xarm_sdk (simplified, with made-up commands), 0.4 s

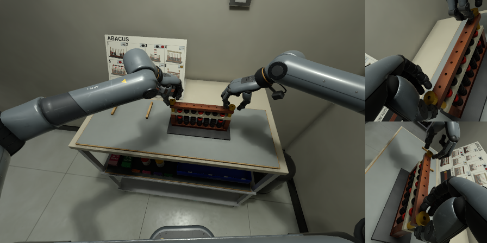R 551 -211 182, 1 -1 -100, 42 91 -1, 29, tips 17 24 124, 26 69 125, 6 70 125, -13 40 66. L 589 27 185, 0 0 -100, -74 68 0, 29, tips 17 -24 124, 26 -69 124, 6 -70 125, -13 -40 66. Camera 125 -2 635, 62 -2 -79, -3 -100 0
right.set_servo_cartesian([551.5, -211.0, 182.4, -179.6, 1.1, 155.5])
right.set_gripper_position(256)
right.move_thumb(16.7, 24.0, 123.8)
right.move_index(25.6, 69.4, 124.8)
right.move_middle(5.6, 69.6, 124.8)
right.move_ring(-13.1, 40.0, 66.5)
left.set_servo_cartesian([589.4, 27.1, 185.3, 180.0, 0.3, -132.6])
left.set_gripper_position(257)
left.move_thumb(16.6, -24.0, 123.7)
left.move_index(25.6, -69.2, 124.4)
left.move_middle(5.6, -69.8, 124.7)
left.move_ring(-13.1, -40.2, 66.4)

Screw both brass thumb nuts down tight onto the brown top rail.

right.set_servo_cartesian([551.7, -210.8, 183.0, -179.9, 0.5, 199.4])
right.set_gripper_position(258)
right.move_thumb(16.7, 24.6, 123.9)
right.move_index(25.3, 69.5, 124.8)
right.move_middle(5.6, 68.9, 124.7)
right.move_ring(-13.4, 39.9, 66.3)
left.set_servo_cartesian([590.2, 24.4, 183.7, 180.3, -0.2, -89.0])
left.set_gripper_position(256)
left.move_thumb(16.7, -23.9, 124.0)
left.move_index(25.4, -69.3, 124.3)
left.move_middle(5.6, -69.6, 124.6)
left.move_ring(-13.2, -40.2, 66.5)
